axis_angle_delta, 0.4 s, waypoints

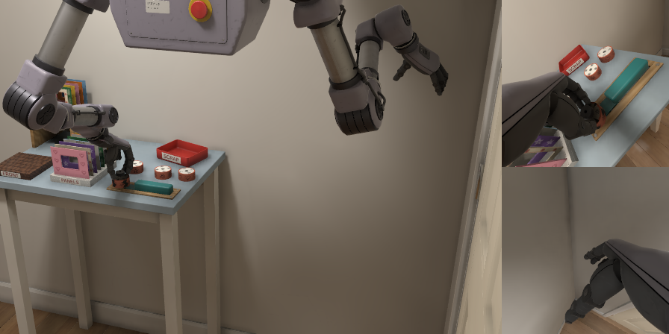R 535 -443 341, 46 15 -88, 13 -99 -10, 96, tips 15 -12 123, 26 105 124, 5 106 125, -16 106 122, -40 102 103. L 305 372 50, -1 1 -100, -96 29 1, 34, tips 15 -22 124, 23 -72 125, 5 -71 125, -11 -40 66, -27 -37 59. Base. Camera -1211 -495 816, 88 27 -40, 29 -96 1

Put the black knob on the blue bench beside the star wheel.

right position: 0.0 0.0 0.0
left position: 0.1 0.1 0.2; rotation: -0.01 0.01 -1.00 51.7; gripper: 3.5; thumb: 0.0 0.0 0.0; index: 0.0 0.0 0.0; middle: 0.0 0.0 0.0; ring: 0.0 0.0 0.0; little: 0.0 -0.1 0.0
base: 0.0 0.0 0.0
